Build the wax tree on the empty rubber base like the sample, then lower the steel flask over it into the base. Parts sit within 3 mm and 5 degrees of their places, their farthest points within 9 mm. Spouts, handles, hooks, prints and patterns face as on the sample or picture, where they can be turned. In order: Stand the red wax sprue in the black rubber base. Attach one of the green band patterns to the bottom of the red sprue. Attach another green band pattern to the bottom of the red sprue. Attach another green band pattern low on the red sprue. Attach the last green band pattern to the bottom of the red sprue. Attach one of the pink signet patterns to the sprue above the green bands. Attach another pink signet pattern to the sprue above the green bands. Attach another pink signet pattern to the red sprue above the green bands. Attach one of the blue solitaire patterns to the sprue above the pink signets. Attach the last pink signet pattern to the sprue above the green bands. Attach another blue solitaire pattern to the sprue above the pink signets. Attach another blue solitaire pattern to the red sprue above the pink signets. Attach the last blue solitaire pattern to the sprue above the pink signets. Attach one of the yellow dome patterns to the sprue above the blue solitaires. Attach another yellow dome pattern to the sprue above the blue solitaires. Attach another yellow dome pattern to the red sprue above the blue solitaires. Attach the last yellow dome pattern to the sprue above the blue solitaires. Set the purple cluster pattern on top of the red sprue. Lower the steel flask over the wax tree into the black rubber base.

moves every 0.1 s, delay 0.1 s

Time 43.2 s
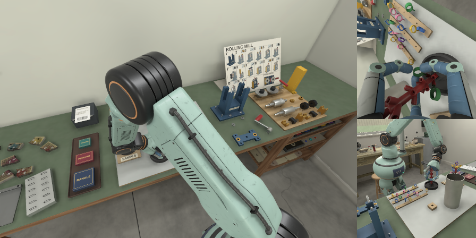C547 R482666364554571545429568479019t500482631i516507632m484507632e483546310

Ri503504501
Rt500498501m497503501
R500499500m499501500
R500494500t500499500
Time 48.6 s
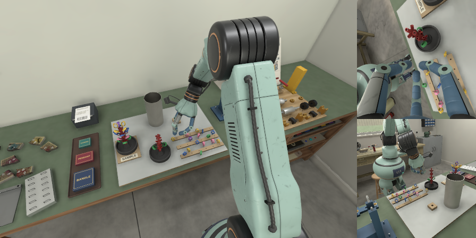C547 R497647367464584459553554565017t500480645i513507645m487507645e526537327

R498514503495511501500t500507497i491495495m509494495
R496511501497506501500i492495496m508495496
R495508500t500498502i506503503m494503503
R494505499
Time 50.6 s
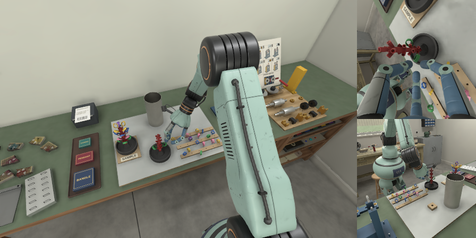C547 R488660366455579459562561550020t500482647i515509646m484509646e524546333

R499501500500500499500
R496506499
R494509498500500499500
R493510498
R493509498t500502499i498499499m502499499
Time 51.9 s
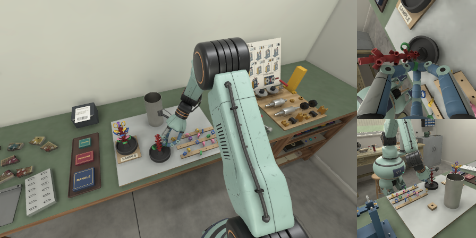C547 R483666365456580459563560550005t500488645i508505643m492505644e521549335

Ri500499500
Rt500503499m501497499
hold
Ri499498500
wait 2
R500500500498502498500m501496499
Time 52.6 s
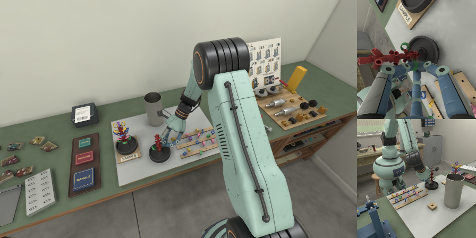C547 R483666365456580459563560550004t500488645i508505644m492505644e520549335

R500500500496505496500
R499500500495506496500t500504498
R499500500495506496500i499499499m502496499
R500500500494506496500i498499499
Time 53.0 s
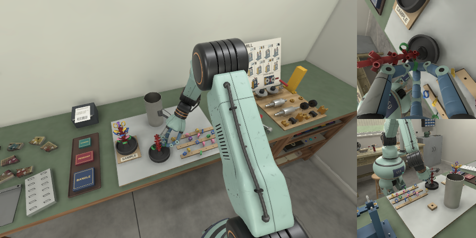C547 R483666365457580458569559542004t500488645i508504644m492505644e520550335

R500499500494505497500
R500500500495505497500t500505498i498498499m502495498
R500500500496505497500
R499502499497503498500
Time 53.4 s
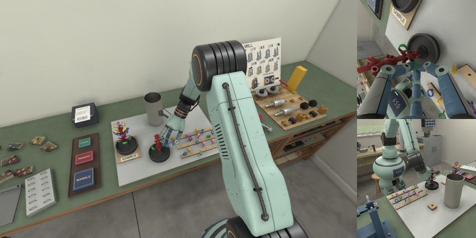C547 R483666365458579455574559532004t500488645i507504644m492505644e520551336

R499505499m503495498
R498507500
R498508500500500499500i496498498m506497497
Rt500507497i495497497m507497496
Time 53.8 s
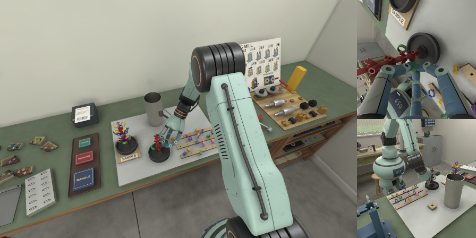C547 R483667365457578454576558529003t500487645i506504643m492504644e519552337

hold
R497502499
R497499499
R498499500
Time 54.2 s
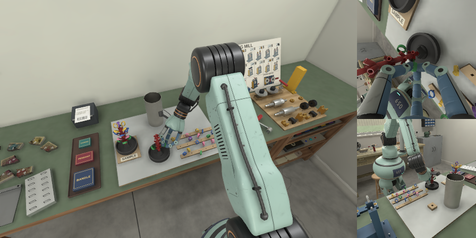C547 R482667365458578454576558529002t500488645i506503643m493506644e519553337

hold
R500500500
hold
hold
R499500501498500497500
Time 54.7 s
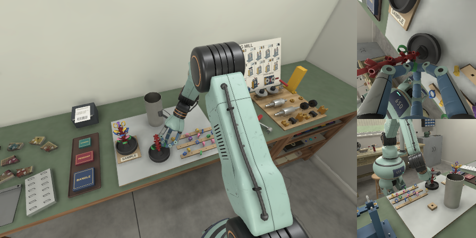C547 R482667364458578454576558529002t500489645i506503643m493506644e519552337

R499499501495500494500
R499499501495500493500
R499500501495500493500
R499503501
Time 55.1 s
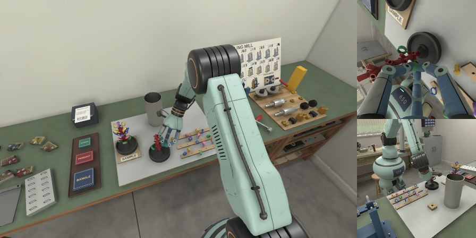C547 R482666364463578450580554526001t500489645i505503643m493506644e518554337

R499506501499499499500
R499508500499500500500
R498510500
R498509500500500500500
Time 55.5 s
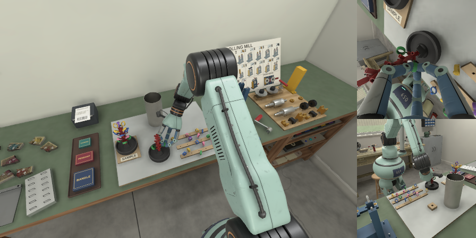C547 R482667365466577447582552524002t500488645i506503643m493506644e517556339

R498507499
R498503499
R498499499
R498499499
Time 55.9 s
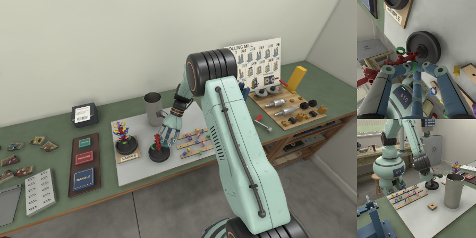C547 R482667365465577446581553524002t500488645i506502643m494506644e517557339

hold
R500500500t500505498i497499499m504495498
hold
hold
R500500500499502499500i497499498m504495497
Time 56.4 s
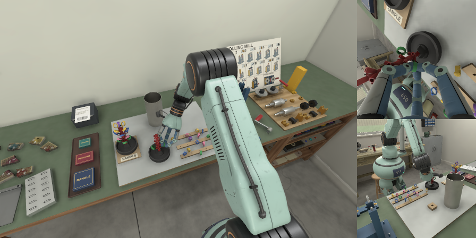C547 R481667365466577447582553524002t500489645i506502643m493506644e517556339

R500500500497504498500
hold
Rt500505498
R501499500t500503499i499501500m501497499
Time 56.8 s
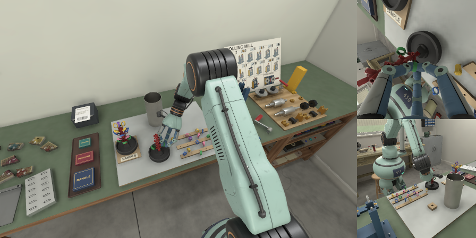C547 R481667365465577446583552520002t500489645i506502643m494506644e517557339

Rt500498500i504503502m496500501
R502498500t500496501i507505503m493502502
R502496501t500493501i509506503m491503502
R503494501t500493501m492503502
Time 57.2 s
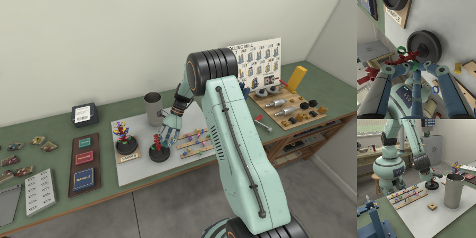C547 R482666365465577446583552520009t500486646i510505645m490507646e517556339

R504494501t500496500m496502501
R505493502
R507491503500501499500t500501500
R512489504500503497500
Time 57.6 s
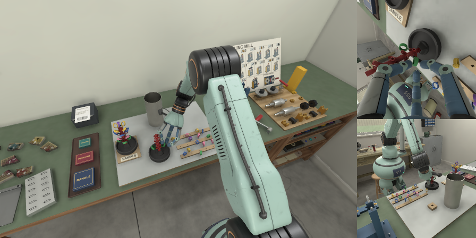C547 R484664365465577446583552520021t500481646i515509647m484509647e518555338

R519488505499507494500
R527489508499513489500
R532491510499519484500
R534494511499522482500
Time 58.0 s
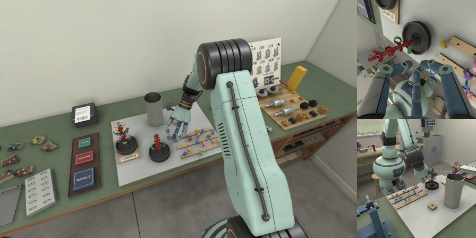C547 R492659368466579449589544509020t500482647i516509647m484509647e523550336

R534496511499524482500
R533498510500525483500
R531499509501525483500
R530501509501525484500
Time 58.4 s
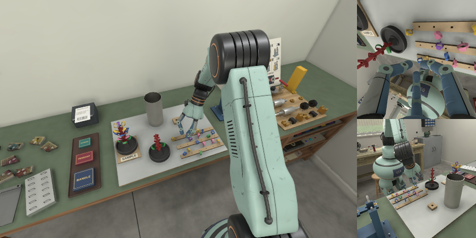C547 R508657373472588461594517471020t500482647i516509647m484509647e529544333

R530502510501526485500
R530503509501526486500
R530504509502527487500
R529506508503526488500
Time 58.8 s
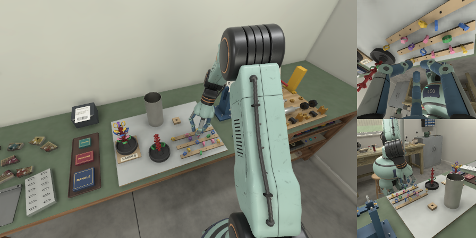C547 R522658378479594472577499436020t500482647i516509647m484509647e533541331

R528508508503526488500
R525510508503524490500
R521512507503521492500
R515513505502515495500
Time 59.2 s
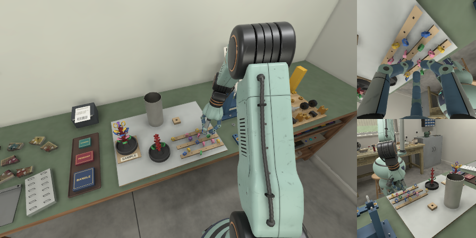C547 R534662382485598484546492412020t500482647i516509647m484509647e537540330

R509513502501509497500
R505509501501504498500
hold
hold
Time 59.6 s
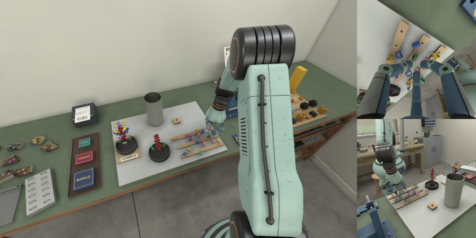C547 R538667383487598487535492407020t500482647i516509647m484509647e538541332

R499500500500500500500
R499501500
R500508500499499500500
R500515500498498500500
R499517500
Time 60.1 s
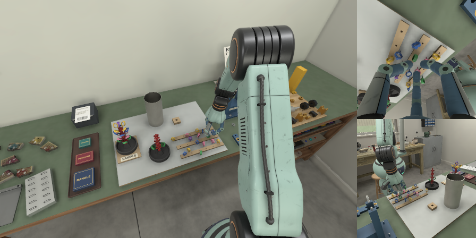C547 R537668383487598487536492407020t500482647i516509647m484509647e538542333

R499514500
R499511499
R499508500t500505500i496497500m505497500
R500506500
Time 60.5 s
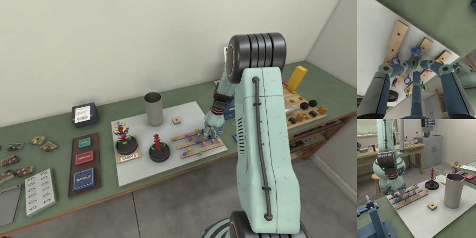C547 R537674383488598485537491407020t500482647i516509647m484509647e538547336

R500504500t500505500i495497500
Rt500505500i495497500m505497500
R500501500t500500499i495498500m505497500
Rt500499500i495497500m501499500
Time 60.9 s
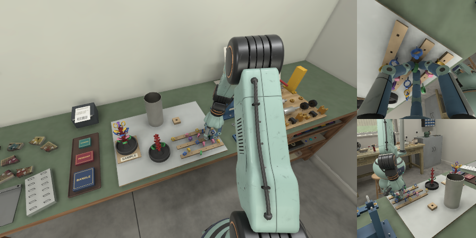C547 R537676383487598485537491407010t500487647i511506647m489507647e538548337

R500500499i494497500m500500499
R500497499t500501500i498499499m503498499
R500493500t500505498i495497496m508495496
R500488500t500508497i494496495m511493495
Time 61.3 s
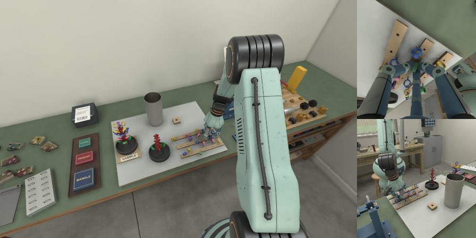C547 R537675383487598485537491407006t500486647i506504647m490506647e538547336

R500485500i493496495m510494494
R500485500m508495495
R500487500i494497497
R500492500
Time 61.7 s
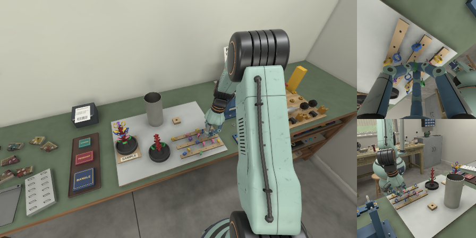C547 R537670383488598485537491407000t500489646i505502645m493504646e538544334

hold
hold
hold
R500489500
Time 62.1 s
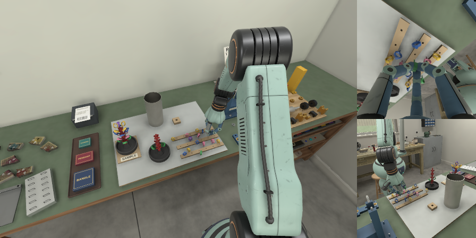C547 R537668383488598485537491407000t500489646i505502646m493504646e538543333

R500479500
R500476500
R500480499
R500489500
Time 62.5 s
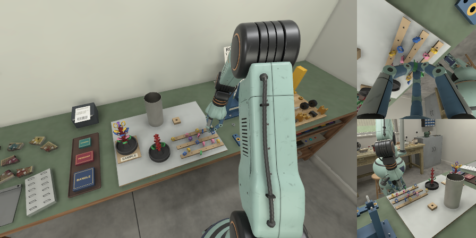C547 R537659383488598486537491407000t500489646i505502646m493504646e538539329

R500497500
hold
hold
B500498500
B500493500
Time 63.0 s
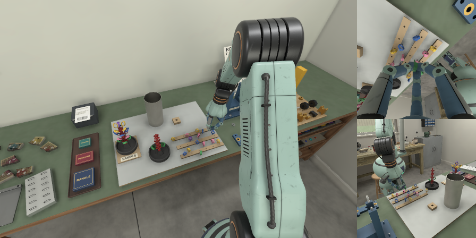C547 R537658383488598485537491407000t500489646i505502646m493504646e538537328

B500485500
B500477500
B500472500
B500469500
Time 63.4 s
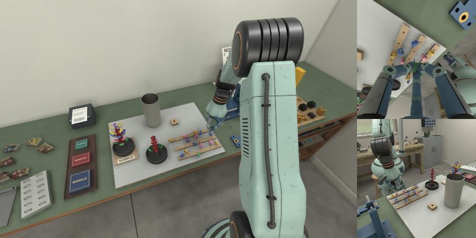C547 R537658383488598485537491407000t500489646i505502646m493504646e538537328

B500469500
B500471500
B500477500
B500483500
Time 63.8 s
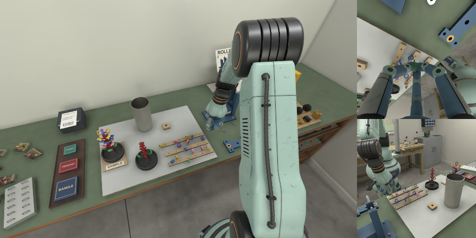C547 R537658383487598485537491407000t500489646i505502646m493504646e538537328

B500490500
hold
hold
hold
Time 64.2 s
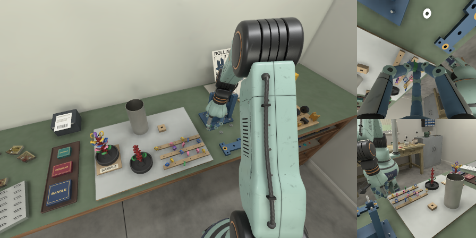C547 R537658383487598485537491407000t500489646i505502646m493504646e538537328

hold
hold
R498491499501494501500
R494482496502487501500
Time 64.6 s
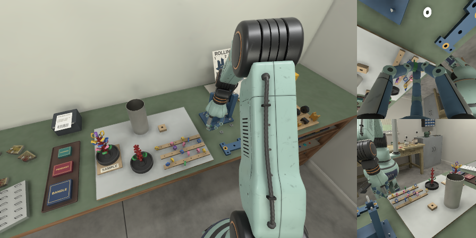C547 R537658383488598485537491407000t500489646i505502646m493504646e538537328

R490478494504479502500
R488479493504473503500
R487481493504471503500i493497496m509494495
R486482492505470503500t500506497i492496495m510494494
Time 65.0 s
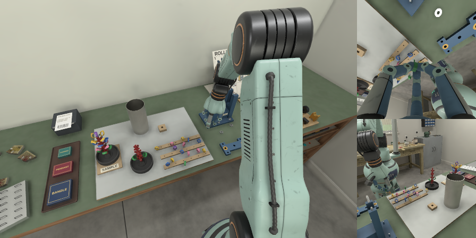C547 R534650381489598487558496419000t500489646i505502646m493504646e536532322

R486482492505469503500t500507496i491496494m511493493
R486483492504469503500t500508496i490495494
R486485493504469502500
R487486493504469502500
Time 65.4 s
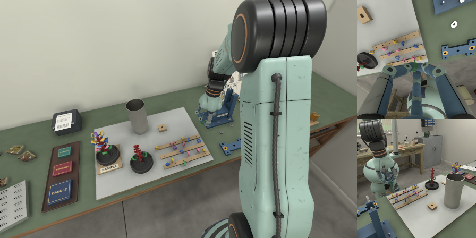C547 R527641377491599489591504459000t500490646i505502645m494504646e533526315

R487486492504469502500
R486486492504469502500
R486487493503469502500
R486486493503469502500
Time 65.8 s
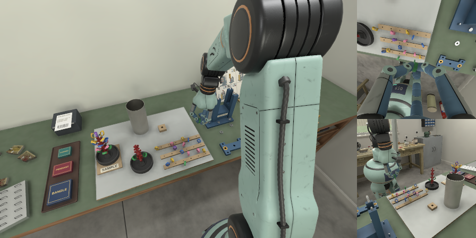C547 R522636374493599492600507499000t500490646i505502645m494504646e530522308

R487487493503469501500
R487488492503469501500
R486488492503469501500
R486489492502469501500
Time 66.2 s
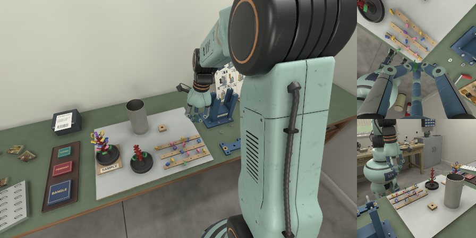C547 R515629371495600494586507551000t500490646i505502645m494504646e528519302

R486489493502469501500
R486489493502469501500
R487490492502469500500
R487491492502470500500
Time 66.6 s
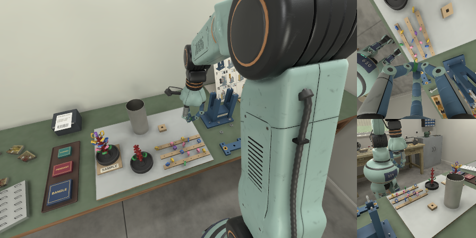C547 R510625368496600495558506581000t500490646i505502645m494504646e527517297

R487492493502471500500
R488493494502474500500
R490494495501476500500
R491495495501478500500t500506497i493496495m510494494
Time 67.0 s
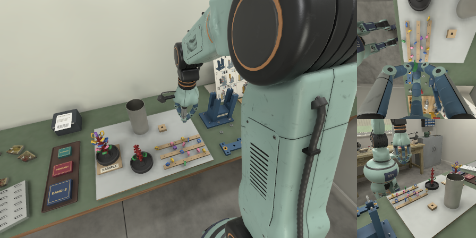C547 R503621364499600498512502599000t500490646i505502645m494504646e526515293

R491497495501480500500t500504498i494497497m508495496
R491498495501481500500
R492500496501482500500
R493503496501483499500t500505498
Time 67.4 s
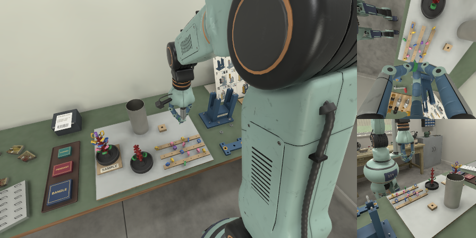C547 R499619362500600500481500598000t500489646i505502646m493505647e526515290

R494511497501486499500
R494517499501489500500
R491515499503484500500
R488510499506477499500
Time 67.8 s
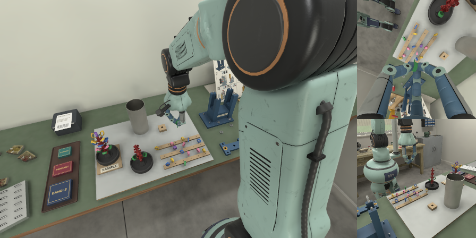C547 R497623361501600501460499591000t500489646i505502646m493505647e524515291

R485505497508473498500
R484502496508471497500i493497496m509494495
R484501496508470497500t500506497i492496495m510494494
R485501496507470497500t500507496i491496494m511493493
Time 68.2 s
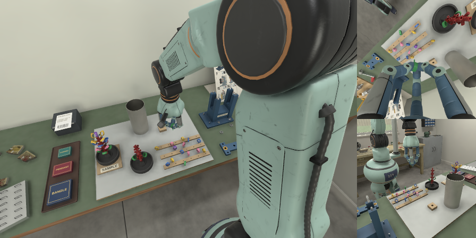C547 R490626360501599512428493568000t500489646i505502646m493504647e523515289

R485501495507470496500i490495494
R486502494507470495500t500508496
R486504493507470495500m511493493
R486505493507470495500
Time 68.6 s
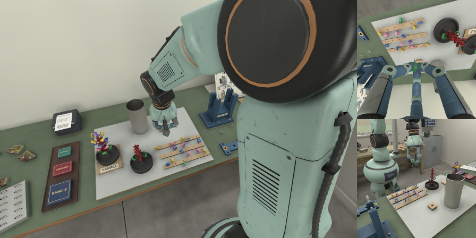C547 R484627358500597523404493528000t500489646i505502645m494504647e523514286

R487505493507470494500
R487506492507471494500
R487508491508471493500
R488509491508471493500
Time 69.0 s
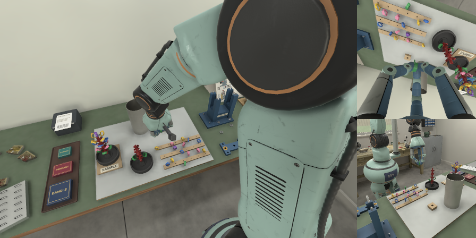C547 R478629356496595532401500488000t500490646i505502645m494504647e522513284

R488511491508470493500
R488512491508471492500
R489513490508472492500
R490513490507474493500
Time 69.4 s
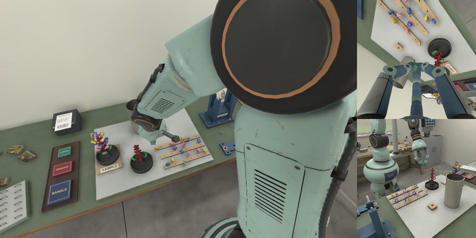C547 R472634352490591541419517443000t500490646i505502645m494504647e520513283

R491512492506478494500
R493512493506480494500
R494512494506482495500t500505498i494497496m508495495
R494511494506484496500
